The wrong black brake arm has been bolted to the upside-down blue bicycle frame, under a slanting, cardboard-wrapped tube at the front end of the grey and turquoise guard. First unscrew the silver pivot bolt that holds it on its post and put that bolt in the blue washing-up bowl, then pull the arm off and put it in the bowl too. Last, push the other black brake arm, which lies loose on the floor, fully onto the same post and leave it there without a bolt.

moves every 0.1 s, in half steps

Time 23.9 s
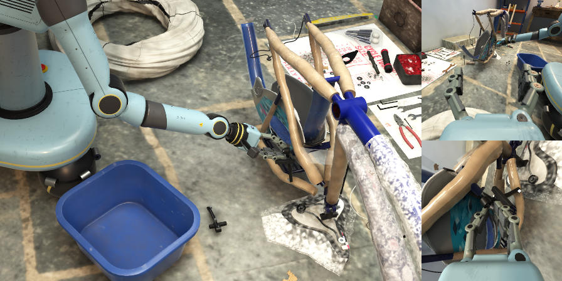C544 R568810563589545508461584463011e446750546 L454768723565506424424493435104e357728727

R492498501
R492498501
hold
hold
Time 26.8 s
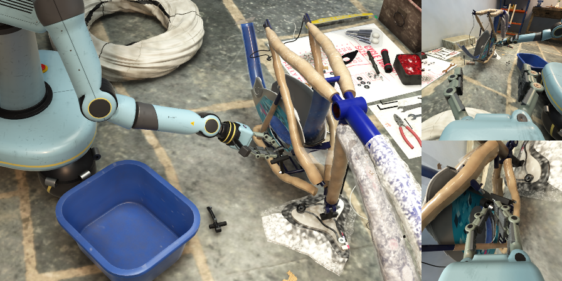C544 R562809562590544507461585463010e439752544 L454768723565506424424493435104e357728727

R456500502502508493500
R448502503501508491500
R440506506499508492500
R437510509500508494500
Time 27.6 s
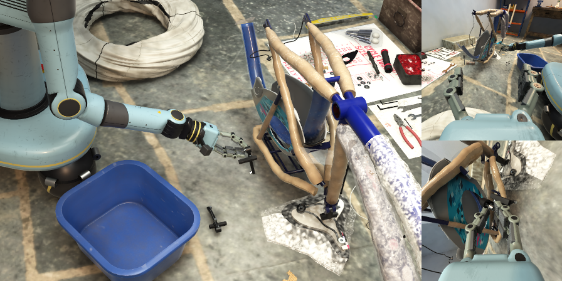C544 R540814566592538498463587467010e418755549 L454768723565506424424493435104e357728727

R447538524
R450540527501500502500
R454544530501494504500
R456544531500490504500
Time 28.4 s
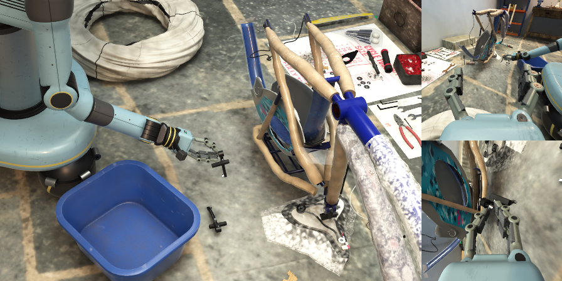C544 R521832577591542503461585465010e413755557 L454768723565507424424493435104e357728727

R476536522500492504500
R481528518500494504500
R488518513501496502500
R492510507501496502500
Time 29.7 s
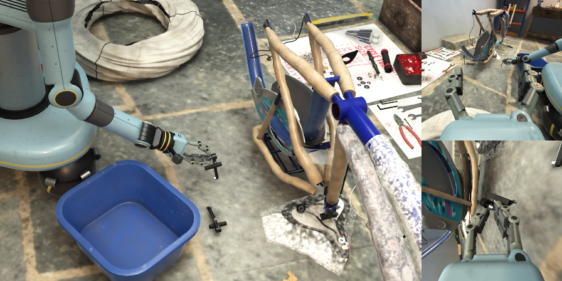C544 R515841582588546509460584463010e415755559 L454768723565506424424493435104e357728727

R505520492499498509500
R502518499499498509500
R495516510498496507500
R491512521498496505500
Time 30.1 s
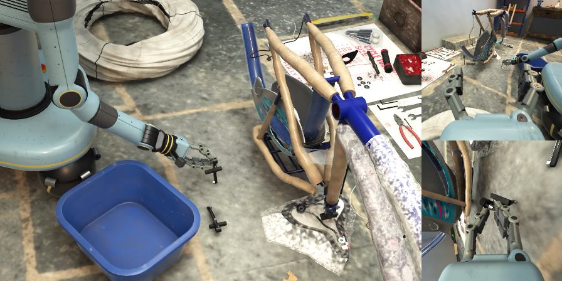C544 R516845582585552510456581461010e418755559 L454768723565506424424493435104e357728727

R489510528500496504500
R485508529500496504500
R484510532500496504500
R482512532500494506500
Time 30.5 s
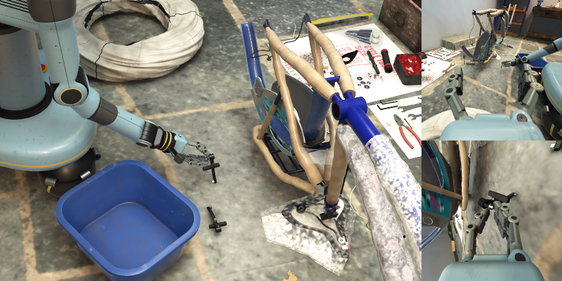C544 R513847588583554512454579459009e418755562 L454768723565506424424493435104e357728727

R482514532498494507500
R485512523498496505500
R492506512
hold
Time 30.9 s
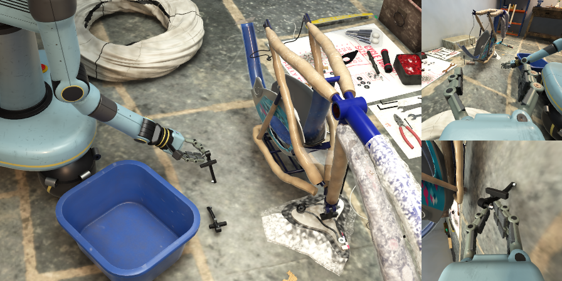C544 R510850593581557514453577457009e418755565 L454768723565506424424493435104e357728727

hold
R500500500
R500500500500500500497
hold
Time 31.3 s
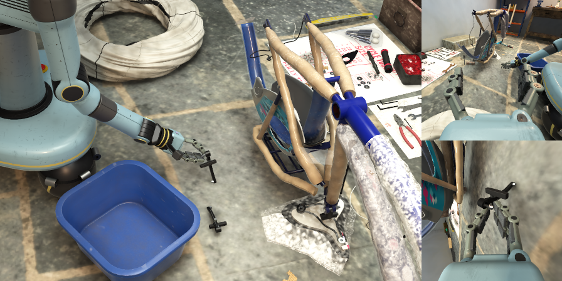C544 R510850593581557514453577457009e418755564 L454768723565506424424493435104e357728727

hold
hold
R500498500
hold
hold
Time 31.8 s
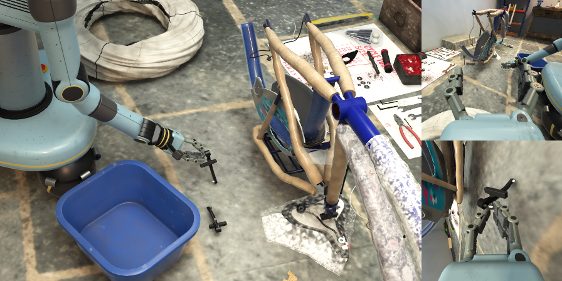C544 R510850593581557514453577457006e418755564 L454768723565506424424493435104e357728727

R496502506501500502500
R494506513502500506500
R491512521504502509500
R490516523504504511500
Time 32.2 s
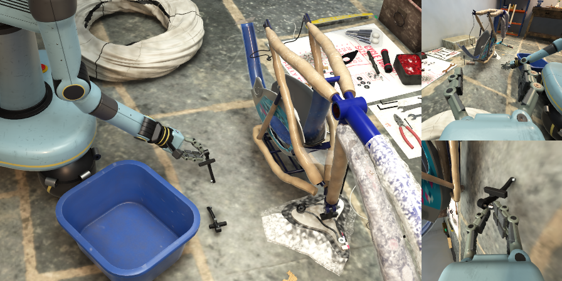C544 R509851595579560514450576458006e419754566 L454768723565506424424493435104e357728727

R488520524504504516500
R488524524504504518500
R489526521507504519500
R492528518508506521500
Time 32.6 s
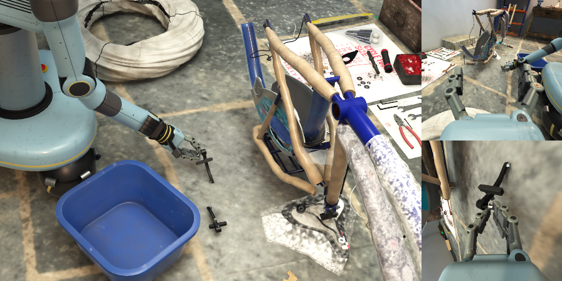C544 R507856600571569514439570464005e422754569 L454768723565506424424493435104e357728727

R492528514508506521500
R496528512506508521500
R495528508506508521500
R499524509507508519500
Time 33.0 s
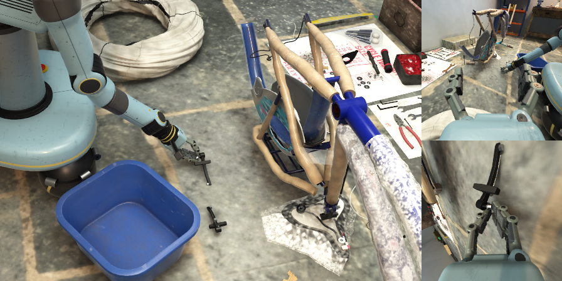C544 R506862602561578514427562470002e429753571 L454768723565506424424493435104e357728727

R498522505506508517500
R500516504503508514505
R499510503502506510500
R501506502
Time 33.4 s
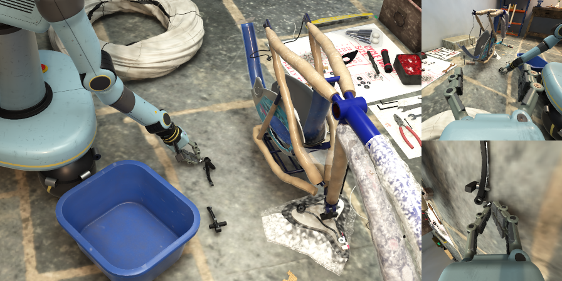C544 R506865603555582514422557475004e435752573 L454768723565506424424493435104e357728727

hold
hold
hold
hold
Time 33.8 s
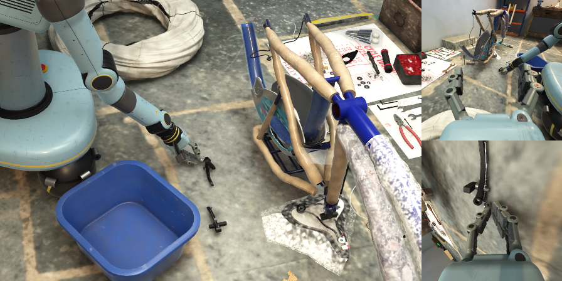C544 R506865603555583514421556476004e436751573 L454768723565506424424493435104e357728727

hold
hold
R500494500
R500490500500500500513
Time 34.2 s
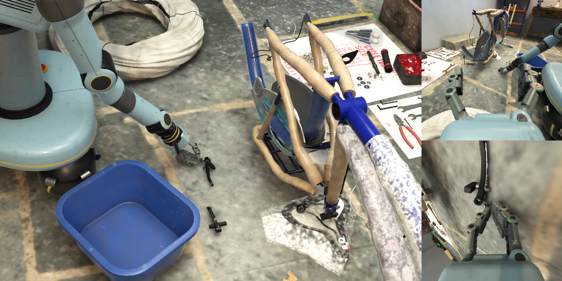C544 R506865603555583514421556476004e436752573 L454768723565506424424493435104e357728727

R502490499497494503500
R504490499496486506500
R506492498495480508500
R506494498493474511500
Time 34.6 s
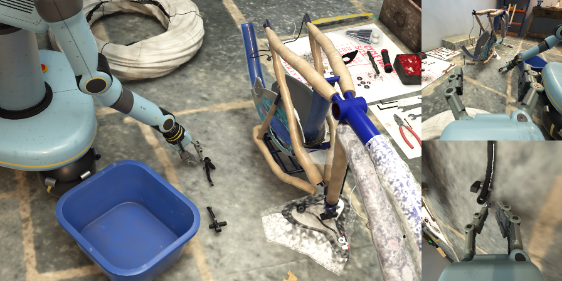C544 R507863603549586516422552466017e433752571 L454768723565506424424493435104e357728727

R506494500490470514500
R506496500491466516500
R508498499489464517500
R507502497489464517500
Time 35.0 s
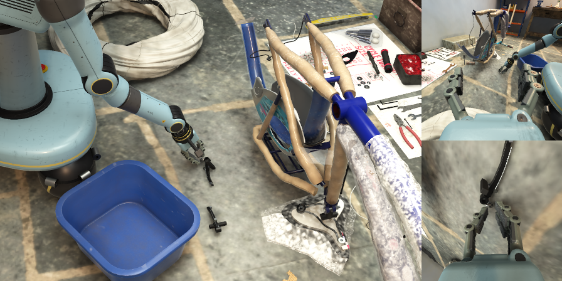C544 R508863602535592520427540444017e437752570 L454768723565506424424493435104e357728727

R507504497490470514500
R505504496493476511500
R503502497497486508500
hold
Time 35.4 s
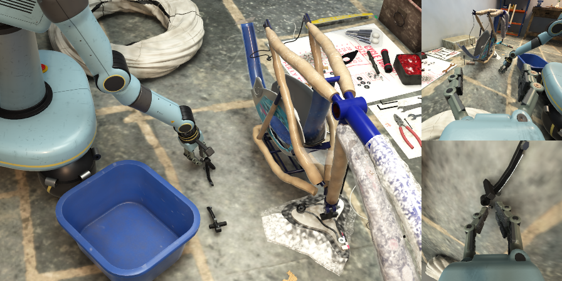C544 R509863602526594520433533433017e445750570 L454768723565506424424493435104e357728727

hold
hold
R506506504504508499500
R509512507507516497500
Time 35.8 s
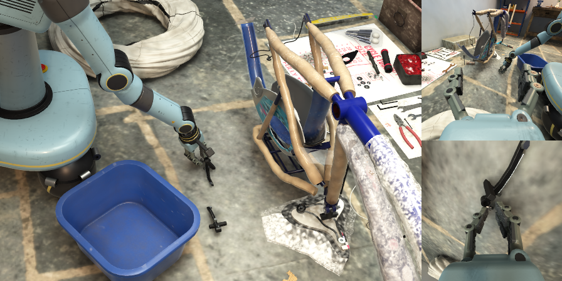C544 R510864603527594521431534436017e447749571 L454768723565506424424493435104e357728727

R507512506509518496500
R501508502507516497500
R499506498
hold
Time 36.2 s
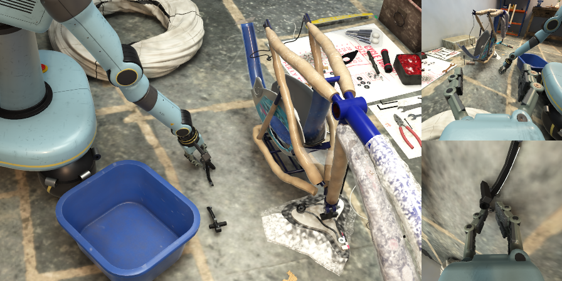C544 R510866603530593522426538444017e453746573 L454768723565506424424493435104e357728727

R497500497498500501500
R496500495497500503500
R492500495496496506500
R491500493497492508500
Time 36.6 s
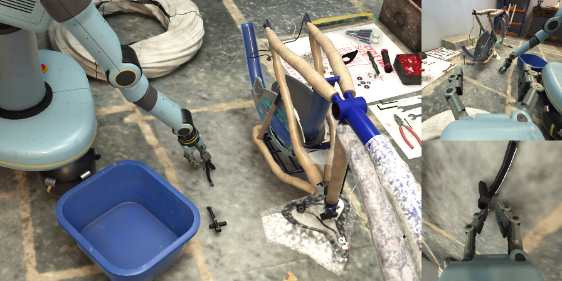C544 R509866602528594521426535442017e452746572 L454769723565506424424493435104e357728727

R488500492495492508500
R487500488495494508500
R484500487494494507500
R482502486496494506500
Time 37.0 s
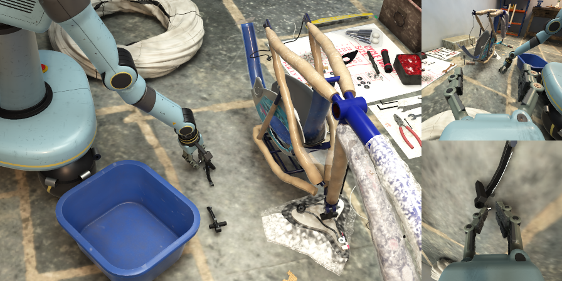C544 R508865600522596519428529437018e450748571 L453768723565506424424493435104e357728727

R483504489
R486506490
hold
R492506497
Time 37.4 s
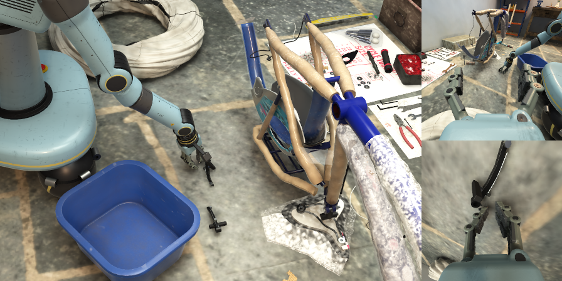C544 R506865599521596519428529437017e447749569 L454768723565506424424493435104e357729727

hold
hold
R501498502
hold
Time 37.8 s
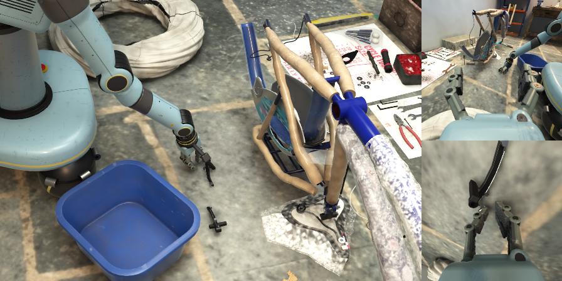C544 R505866599521596519428528436017e447749570 L454768723565506424424493435104e357728727

hold
hold
R497494499
R497488497500502500500
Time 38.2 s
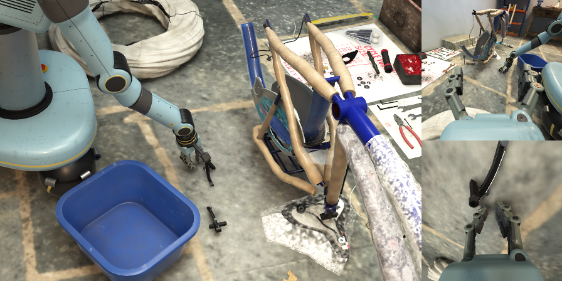C544 R505865599520596519428528436017e446749569 L454768723565506424424493435104e357728727

R495486498503514501500
R496488501508528503500
R496490501510540505500
R498492501513546506500
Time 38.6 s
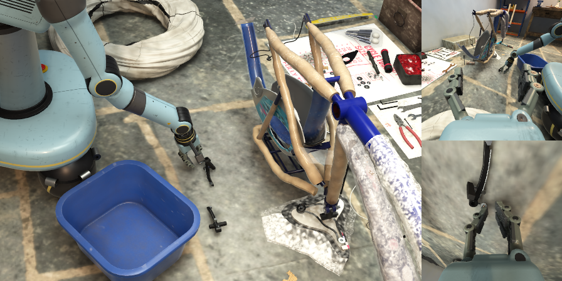C544 R504863599522596519418528451017e440752568 L454768723565506424424493435104e357728727

R499492503514550508500
R498494501514556508500
R498496501515560507500
R501496502518562508500
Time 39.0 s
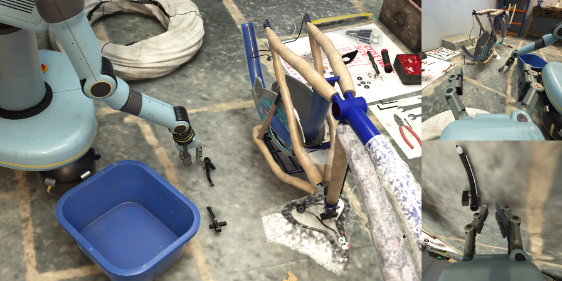C544 R504862599525595520404526495017e436752567 L454768723565506424424493435104e357728727

R501496502519566510500
R501496502519568510504
R501498502518568508500
R503500503518568508500
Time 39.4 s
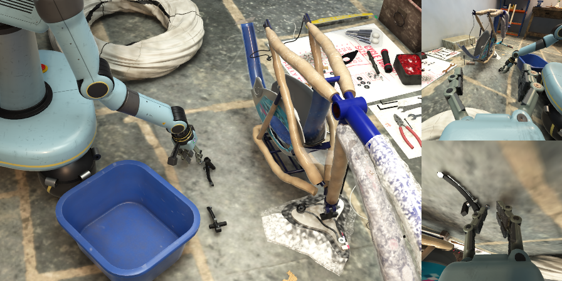C544 R504861599528594521409518538021e434753567 L454768723565506424424493435104e357728727

R505500502519570510500
R505500502519570510500
R504500500517568511500
R505502502516564509500
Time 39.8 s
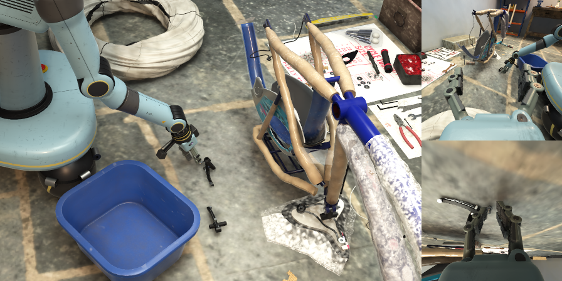C544 R505862600531593518442503581021e435753568 L454768723565506424424493435104e357728727

R507502502516562509500
R507504502515558507500
R507504502515554507500
R508504503513548506500
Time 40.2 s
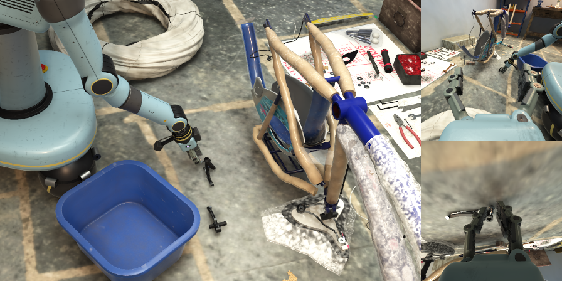C544 R507863600533593516479491597021e437752569 L454768723565506424424493435104e357728727

R510506505511542507500
R510508503510536505500
R507504502506522504500
hold
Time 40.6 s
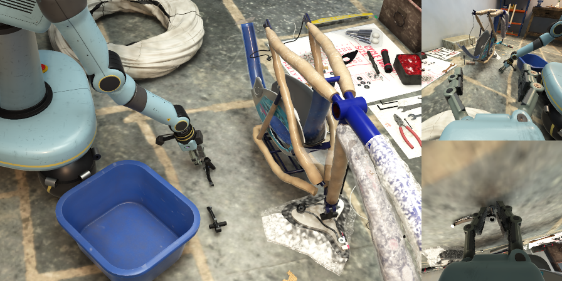C544 R508864601533593514500485599021e442750571 L454768723565506424424493435104e357728727

hold
hold
R500500500494490500500
R498502501487480501500
